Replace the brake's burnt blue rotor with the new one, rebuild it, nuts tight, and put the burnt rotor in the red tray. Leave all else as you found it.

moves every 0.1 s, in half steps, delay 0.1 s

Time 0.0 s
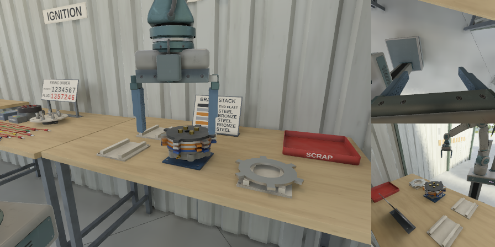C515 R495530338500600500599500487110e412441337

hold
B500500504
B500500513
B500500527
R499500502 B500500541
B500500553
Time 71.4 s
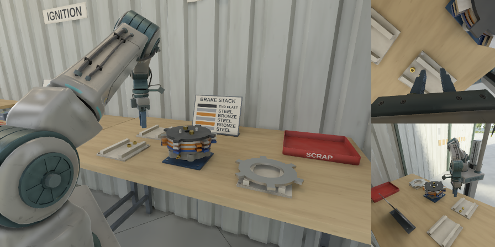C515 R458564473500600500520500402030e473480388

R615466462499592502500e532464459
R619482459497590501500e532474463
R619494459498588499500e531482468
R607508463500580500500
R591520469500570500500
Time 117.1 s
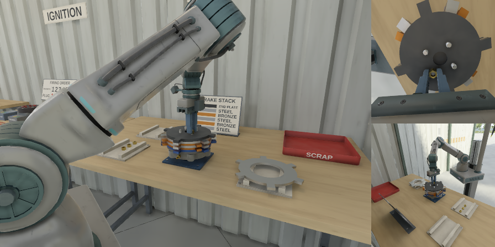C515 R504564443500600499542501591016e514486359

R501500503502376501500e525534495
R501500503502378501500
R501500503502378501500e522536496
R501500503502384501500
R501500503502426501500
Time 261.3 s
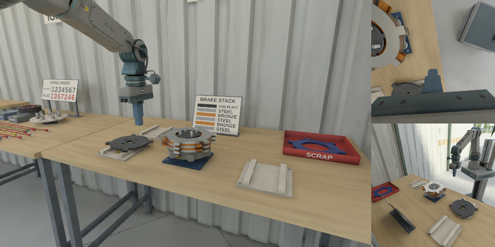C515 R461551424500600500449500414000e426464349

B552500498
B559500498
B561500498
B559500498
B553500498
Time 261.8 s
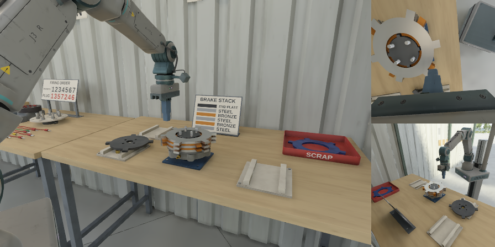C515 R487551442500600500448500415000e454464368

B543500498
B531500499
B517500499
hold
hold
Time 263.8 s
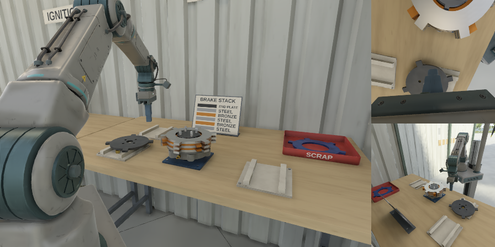C515 R455563473500600500491500400000e448478391

R407566541500492500500
R422564534
R439552526
R467530514
R489510505
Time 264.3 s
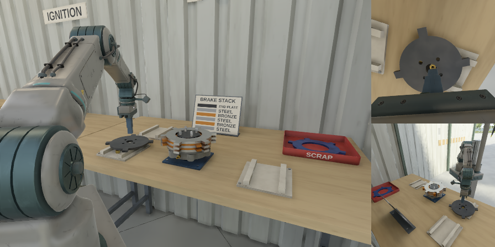C515 R434578482500600500496500400000e439492399

hold
hold
R503516502
R506532502
R504536501
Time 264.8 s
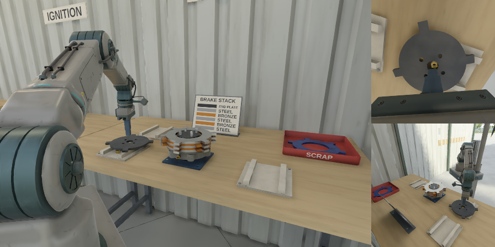C515 R433580482500600500496500400000e439493399

R500526500
R500520500
R500520500
R500516500
R500510500
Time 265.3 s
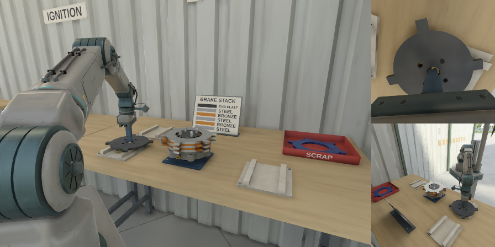C515 R434587483500600500496500400000e439496401

R500504500
R501502498500500500510
hold
hold
hold
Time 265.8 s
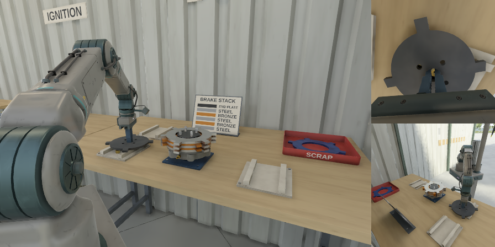C515 R434589482500600500496500400007e439497401

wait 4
R498498499
hold
hold
R498496499
R498492499
R500486500
R500476500
R502456501
R501434498
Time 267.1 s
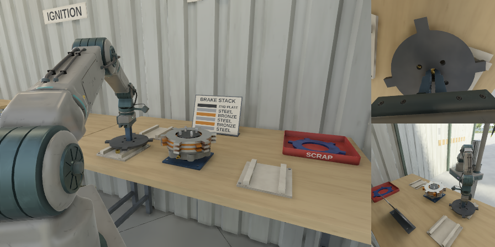C515 R434585483500600500496500400007e439495400

R505410496
R513396492500502500500
R536400483500508500500
R561418471500514500500
R583448459500518500500
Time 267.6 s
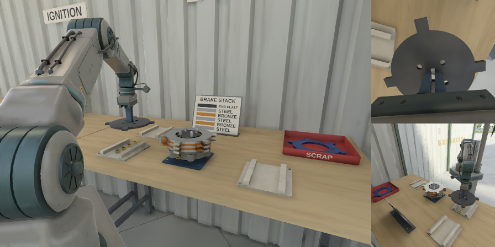C515 R439563480500600500492500400007e441485395

R595474455500520500500
R599492453500520500500
R599498453500520500500
R600498452500522500500
R600496452500522500500
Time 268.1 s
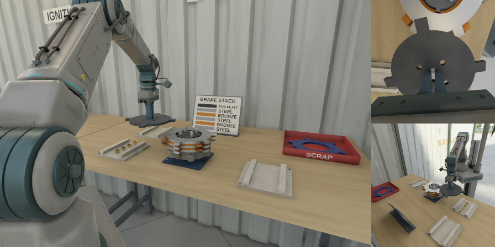C515 R467559467500600500471500404007e453471385

R600498452500522500500
R600498452500522500500
R600498452500520500500
R595498455500520500500
R578498463500516500500
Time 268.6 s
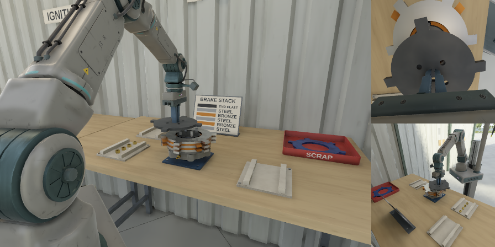C515 R494560455500600500453500412007e463467379

R555496472498512499500
R529494486
R508496496500502500500
hold
hold
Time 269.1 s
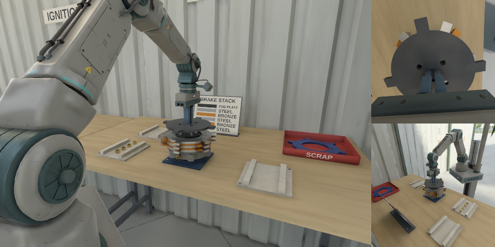C515 R501560451500600500448500415007e466466378

R501494498
R501496498
R501502498
R501508498
R500508500
R500506500
R500510500
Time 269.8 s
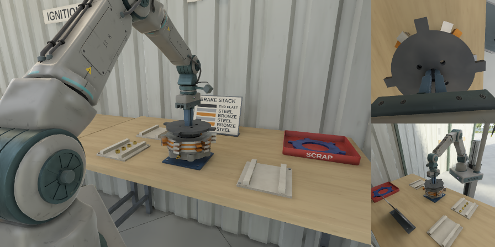C515 R502562451500600500448500415007e466467379

R498514499
R499516497
R499516497
R500514500
R500510500
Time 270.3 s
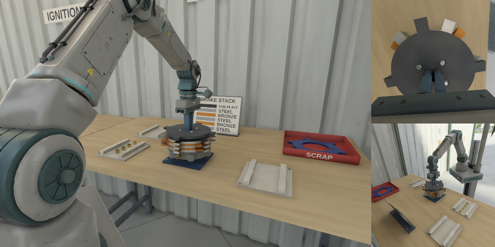C515 R502567451500600500448500415007e467469381

hold
hold
R501500498500500500495
hold
hold
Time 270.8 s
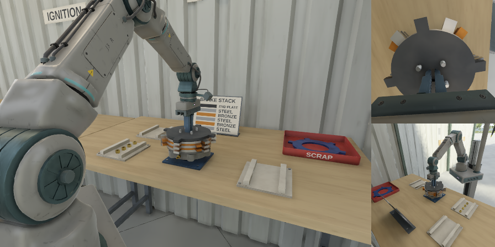C515 R502568451500600500448500415000e467469381

R500500500
R497488501
R497462501
R481446511500488500500
R441456535500462500500
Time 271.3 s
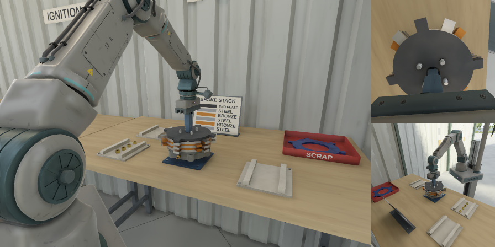C515 R501565451500600500448500415000e466468380

R405478559500440500500
R389496568500430500500
R388512567500424500530
R389526568501422498500
R391538566501420498500
